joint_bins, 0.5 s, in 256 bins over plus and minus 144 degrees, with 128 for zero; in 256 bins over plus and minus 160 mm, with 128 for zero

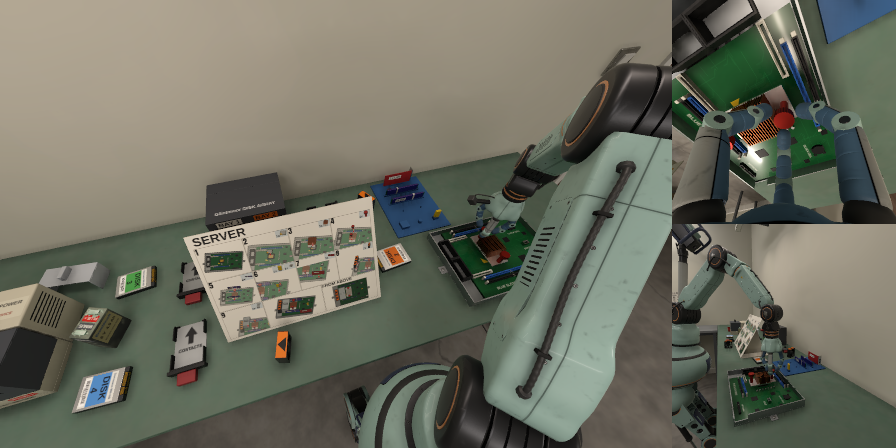R joints 46 37 96 7 43 5, 361 -385 72, 0 0 -100, 57 -82 0, 32, tips 0 -24 146, 21 12 147, -21 12 147. Torso joints 300. Base. Camera 43 190 695, 59 -17 -79, -27 -96 0

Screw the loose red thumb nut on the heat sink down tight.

128 128 128 128 128 71 57 128 128 128 128 128 128 128 128 128 128 128 128 128
